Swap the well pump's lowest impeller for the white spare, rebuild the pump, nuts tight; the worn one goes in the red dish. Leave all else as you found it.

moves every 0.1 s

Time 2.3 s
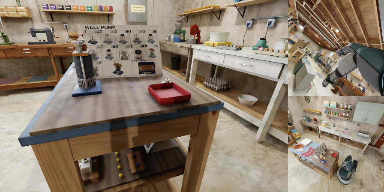C524 R457460264416554501446416511096t515488623i521606624m504606625e546539262 E485524

hold
R500499500
R500497500e500497500
R500493500e501493500
R500489500e501489500
R500486500e501486500
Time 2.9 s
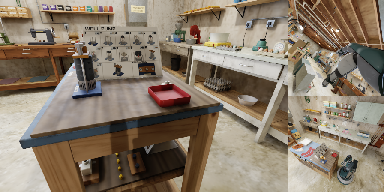C524 R457459264416554501446416511096t515488623i521606624m504606625e546539262 E485524

R500484500e501483500
R500480500e500480500
R500477500e498478500
R500474500e494477500
R500473500e491476501
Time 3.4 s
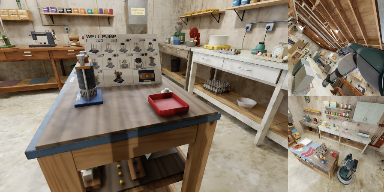C524 R457459264416554501446416511096t515488623i521606624m504606625e545539262 E485524

R500475500e494477500
R500478500e500478500
R500478500e499478500
R500477500e498478500
R500477500e499478500
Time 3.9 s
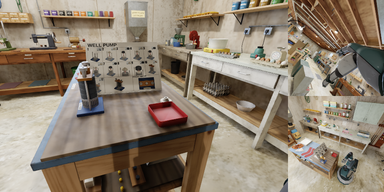C524 R457458264416554501446416511096t515488623i521606624m504606625e543538262 E485524

R500479500e504478500
R500479500e504478500
R501478500e500478500
R500478500e499479500
R500479500e501479500
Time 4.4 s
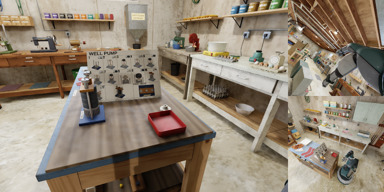C524 R457458264416554501446416511096t515488623i521606624m504606625e543539262 E485524

R500478500e499478500
R500478500e499478500
R499479500e500479500
R500479500e502479500
R501479500e503479500
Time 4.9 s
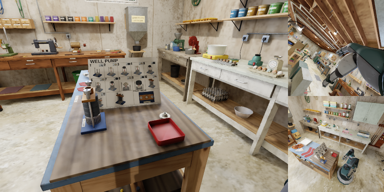C524 R457458264416554501446416511096t515488623i521606624m504606625e543539262 E485524

R500477500e499478500
R500477500e500478500
R500477500e499477500
R501478500e501478500
R500479500e502479500
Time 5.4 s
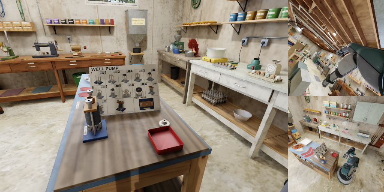C524 R457458264416554501446416511096t515488623i521606624m504606625e543539262 E485524

R500479500e500479500
R500478500e500479500
R500478500e500478500
R500478500e500478500
R501479500e502479500
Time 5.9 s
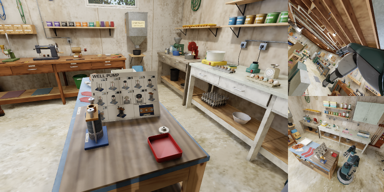C524 R457458264416554501446416511096t515488623i521606624m504606625e543539262 E485524

R500480500e502479500
R500479500e501479500
R500478500e499478500
R500478500e499478500
R500478500e499478500
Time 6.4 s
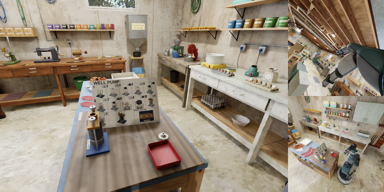C524 R457458264416554501446416511096t515488623i521606624m504606625e543539262 E485524

R500479500e501479500
R500479500e502479500
R500478500e500478500
R500478500e500478500
R500480500e504479500
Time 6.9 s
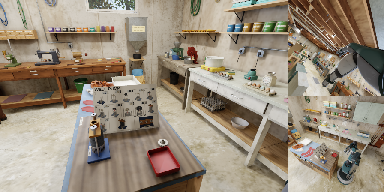C524 R457458264416554501446416511096t515488623i521606624m504606625e543539262 E485524

R500483500e511480499
R501487500e511484499
R501491500e505489500
R500494500e500494500
hold
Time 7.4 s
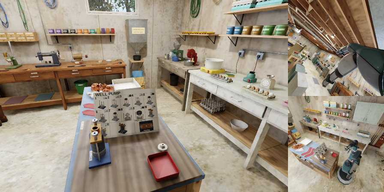C524 R457460264416554501446416511096t515488623i521606624m504606625e547539262 E485524

hold
hold
R500498500
R500496500e499496500
R500492500e501492500
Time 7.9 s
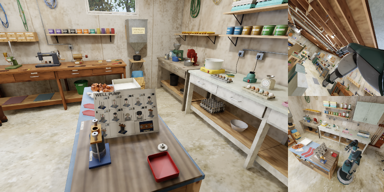C524 R457459264416554501446416511096t515488623i521606624m504606625e546540262 E485524

R500488500e501488500
R500485500e501484500
R500481500e500481500
R500477500e497478500
R500474500e492477500
